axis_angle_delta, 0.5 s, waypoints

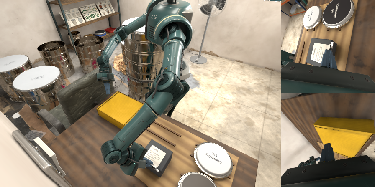R 422 197 135, -9 68 -73, -53 -65 -54, 0. L 208 654 115, -64 -10 -76, 54 65 -54, 0. Base. Camera 241 933 763, -3 -75 -66, -100 6 -3

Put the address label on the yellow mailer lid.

left position: -1.3 -2.0 7.7; rotation: 0.43 -0.41 0.80 0.4; gripper: 0.0
base: 0.0 0.0 0.0
